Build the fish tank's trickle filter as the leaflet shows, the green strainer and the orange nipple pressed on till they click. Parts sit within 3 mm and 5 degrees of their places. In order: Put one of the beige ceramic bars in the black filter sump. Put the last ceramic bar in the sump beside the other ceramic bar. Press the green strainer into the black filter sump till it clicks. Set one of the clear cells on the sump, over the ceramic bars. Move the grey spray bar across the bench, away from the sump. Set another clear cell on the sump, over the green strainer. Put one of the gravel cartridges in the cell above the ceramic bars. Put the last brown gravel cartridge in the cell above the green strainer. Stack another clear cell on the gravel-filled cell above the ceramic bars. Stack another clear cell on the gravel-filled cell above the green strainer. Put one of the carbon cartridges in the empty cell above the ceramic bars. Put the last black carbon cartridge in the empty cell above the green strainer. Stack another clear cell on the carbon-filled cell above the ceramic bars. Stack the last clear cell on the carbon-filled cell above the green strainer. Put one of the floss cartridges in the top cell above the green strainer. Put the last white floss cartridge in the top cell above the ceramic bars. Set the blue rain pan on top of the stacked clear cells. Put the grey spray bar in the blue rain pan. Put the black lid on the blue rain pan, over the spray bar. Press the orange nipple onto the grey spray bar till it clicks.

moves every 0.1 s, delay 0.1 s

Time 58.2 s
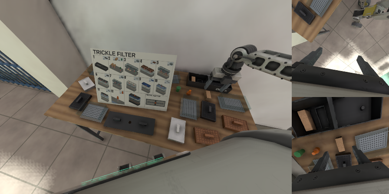C554 R599607342500600500596500474074e622537275 L392558261500600500525500403110e379511191 E485554

hold
hold
hold
hold
R500510501500500500478
R501521501
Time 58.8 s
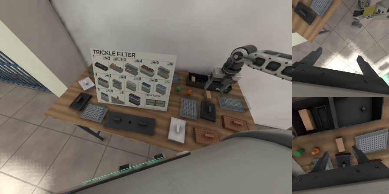C554 R599607342500600500597500475074e622537275 L392558261500600500525500403110e379511191 E485554

R501530501
R501533500500499500500
R500525500
R500512500500500500500
R500505500
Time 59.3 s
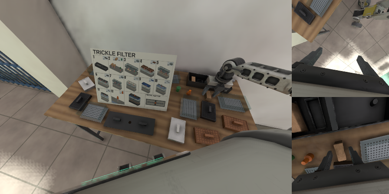C554 R599621342500600500597500476052e620544277 L392558261500600500525500403110e379511191 E485554

R500503500
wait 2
R500500500
hold
R500500500500500500460
R500500500500500500460
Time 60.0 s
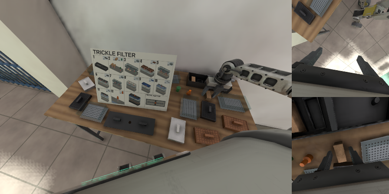C554 R599622342500600500597500476052e619545277 L392558261500600500525500403110e379511191 E485554

R500500500500500500463
hold
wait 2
R500496500
R500490501
R500480503
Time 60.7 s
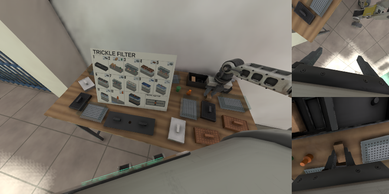C554 R599621342500600500597500476025e620545277 L392558261500600500525500403110e379511191 E485554

R499472506
R499467514
R498468523500501500500
R497478534500502500500
R496488542500502500500
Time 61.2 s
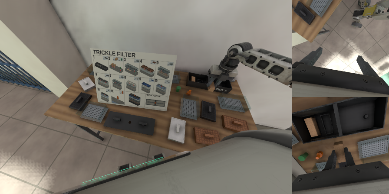C554 R599606350500600500597500475025e619543280 L392558261500600500525500403110e379511191 E485554

R496495543500502500500
R496499540500502500500
R497500530
R499501518
R500501508
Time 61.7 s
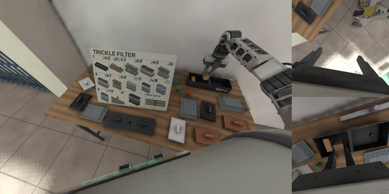C554 R597604370499600499596501472025e604551297 L392558261500600500525500403110e379511191 E485554

hold
hold
hold
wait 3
R500510500500501499500
R500521500
